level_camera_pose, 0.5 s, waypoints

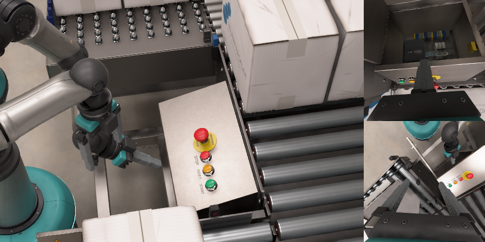R -176 1008 733, 0 100 0, 58 0 81, 80. L -85 1336 926, 75 65 10, -13 1 99, 0. Camera 1944, -1 78 63, 100 1 0
R456752433500600500558500581080 L479834481575565510487501599000

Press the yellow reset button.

L508807469543590503489502599000
